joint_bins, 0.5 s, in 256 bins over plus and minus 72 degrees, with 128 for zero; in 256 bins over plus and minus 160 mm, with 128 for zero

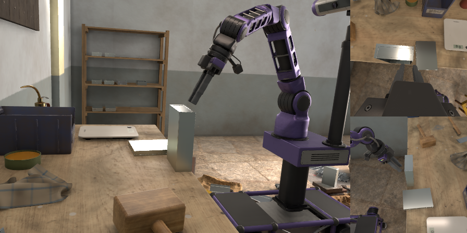R joints -8 22 32 89 -34 53 51, 555 261 191, 45 0 -89, -1 -100 -1, 22. Torso joints 57. Camera 838 1155 317, -24 -95 -19, -97 24 6

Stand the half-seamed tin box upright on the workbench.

104 118 104 166 57 95 205 70 128
